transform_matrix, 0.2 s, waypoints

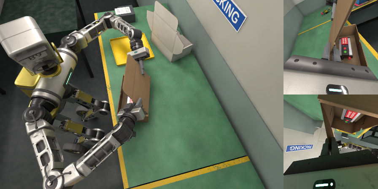R 479 -83 169, 18 89 -41, -87 -5 -50, 7. L 471 86 167, 27 -87 -41, -87 -4 -49, 7. Base. Camera 537 -459 881, -6 50 -86, 99 12 1
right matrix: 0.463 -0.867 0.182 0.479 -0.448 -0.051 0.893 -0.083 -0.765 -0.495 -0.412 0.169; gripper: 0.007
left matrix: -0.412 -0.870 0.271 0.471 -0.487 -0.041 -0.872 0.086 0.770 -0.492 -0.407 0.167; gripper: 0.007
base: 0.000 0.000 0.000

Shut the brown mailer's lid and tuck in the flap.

right matrix: 0.585 -0.769 0.257 0.463 -0.437 -0.032 0.899 -0.081 -0.683 -0.638 -0.355 0.157; gripper: 0.005
left matrix: -0.535 -0.771 0.346 0.455 -0.501 -0.041 -0.865 0.082 0.681 -0.636 -0.364 0.157; gripper: 0.005
